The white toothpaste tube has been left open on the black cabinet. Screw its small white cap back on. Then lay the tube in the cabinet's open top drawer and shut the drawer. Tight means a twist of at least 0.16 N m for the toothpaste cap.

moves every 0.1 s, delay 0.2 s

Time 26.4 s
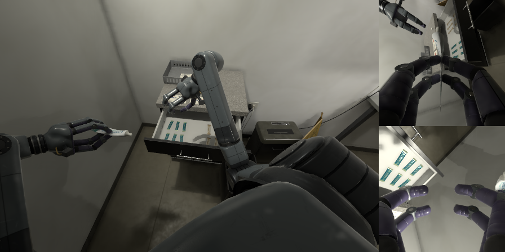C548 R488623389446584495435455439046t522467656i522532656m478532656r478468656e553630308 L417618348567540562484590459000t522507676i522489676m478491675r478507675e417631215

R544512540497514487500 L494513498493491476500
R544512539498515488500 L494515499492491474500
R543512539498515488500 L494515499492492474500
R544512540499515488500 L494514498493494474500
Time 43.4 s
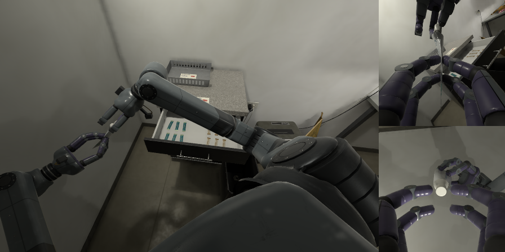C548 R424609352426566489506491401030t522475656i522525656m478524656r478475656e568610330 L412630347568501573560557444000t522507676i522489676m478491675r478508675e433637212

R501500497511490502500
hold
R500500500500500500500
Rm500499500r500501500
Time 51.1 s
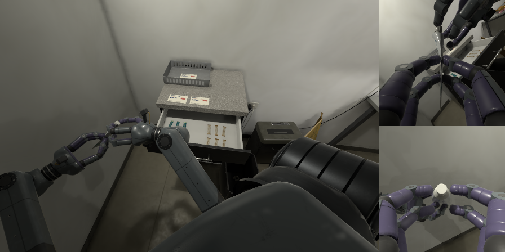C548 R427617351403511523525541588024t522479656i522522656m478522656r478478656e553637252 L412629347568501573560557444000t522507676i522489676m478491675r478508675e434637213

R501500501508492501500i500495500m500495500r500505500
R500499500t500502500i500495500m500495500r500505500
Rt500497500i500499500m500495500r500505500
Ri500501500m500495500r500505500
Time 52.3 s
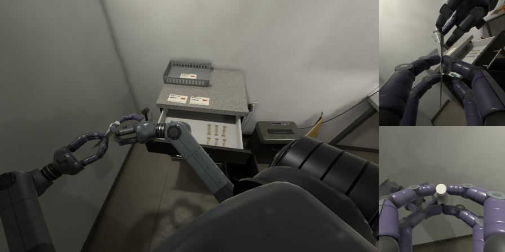C548 R427617352401507513515530594014t522483656i522516655m478508655r478492655e559638262 L412629347568501573560557444000t522507676i522489676m478491675r478508675e433637213

Rt500510494i500484491m500485490r500515490
Rt500513491i500479486m500481485r500519485
Ri500480487
R500500500499501500500t500514492i500479488m500480486r500520486
R500500499495505499500r500519488
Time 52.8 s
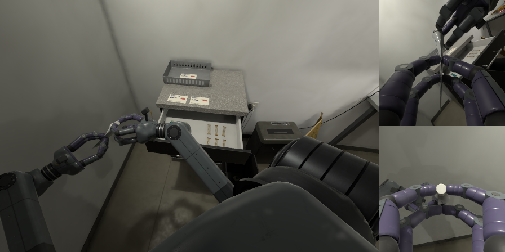C548 R427617352401507513515530594012t522484655i522516655m478507656r478493655e559638262 L412629347568501573560557444000t522507676i522489676m478491675r478508675e433637213

R500499497491508499500
R500498497489509499500
R499499497490509498500
R499499498492508499500
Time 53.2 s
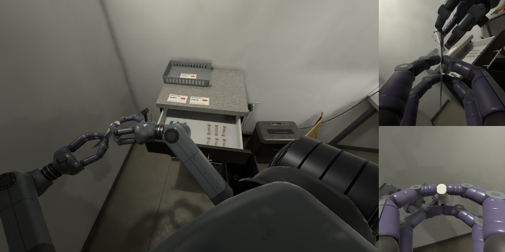C548 R427617351403509521523539589012t522485655i522516656m478506655r478494654e554637253 L412629347568501573560557444000t522507676i522489676m478491675r478508675e433637212

R500499499493506499500
hold
R500500501499502500500
R500500501500501500500
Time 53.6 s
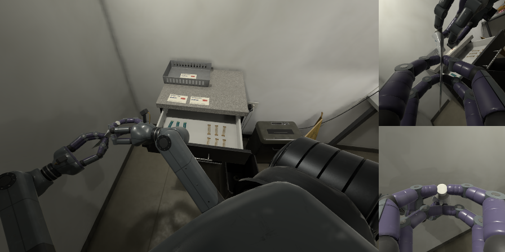C548 R427616351405514529532548581012t522485655i522516656m478507655r478494654e548636246 L412629347568501573560557444000t522507675i522489676m478491675r478508675e433637213

Rt500512494i500478486
Rt500509495i500483490m500485491r500515491
Rt500503498i500493497m500494497r500506497
Rt500499500i500501500m500501500r500499500
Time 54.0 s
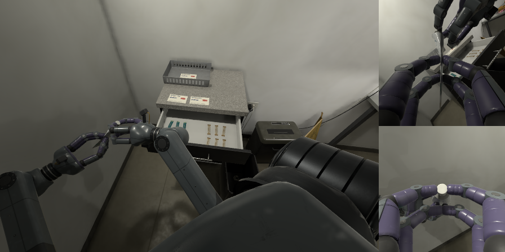C548 R427617351406514530533548581012t522485655i522516657m478507655r478494654e548636245 L412629347568501573560556444000t522507675i522489676m478491675r478508675e433637213

Rt500498500i500502500m500502500r500498500
Rt500497500i500503500m500503500r500497500
Rt500496500i500504499m500503499r500497499
Rt500489501i500510499m500515500r500485500
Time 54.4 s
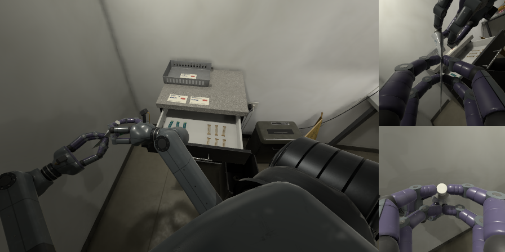C548 R427617351406514530533548581016t522483655i522518657m478509656r478491655e548636245 L412629347568501573560557444000t522507676i522489676m478491675r478508675e433637212

Rt500492500i500507499
Rt500496501i500503500r500488501 Lt499478488i501536477
Ri500499500
hold
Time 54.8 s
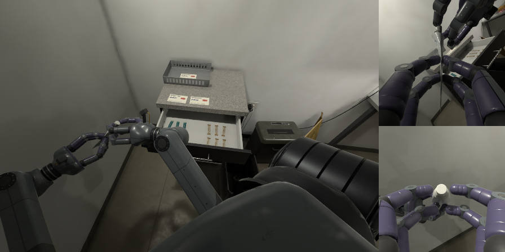C548 R427617351406514530533548581033t522474656i522526656m478521656r478479655e547636245 L412629347568501573560557444000t522507676i522489676m478491675r478508675e433637212

Rt500501500m500501500
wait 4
R501500500
R503500500502497500500
R505500500506494501500
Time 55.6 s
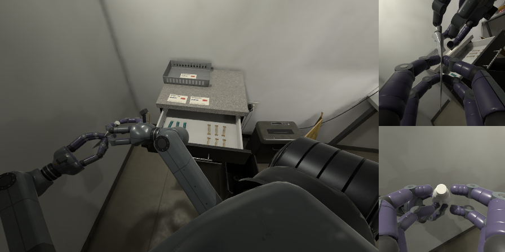C548 R427617351406514530533549581030t522475656i522525656m478524656r478476656e548636245 L412629347568501573560557444000t522507676i522489675m478491675r478508675e434637213

R509500501510491501500
R512501502513489502500
R511500502511490502500
R507500501507493502500
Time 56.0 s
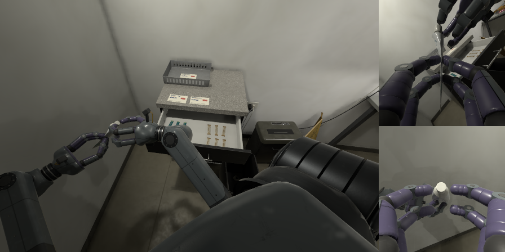C548 R430617351402509519521537591030t522475656i522525656m478524656r478476656e560637256 L412629347568501573560557444000t522507676i522489675m478491675r478508675e433637213

R503500499504496501500
hold
hold
hold
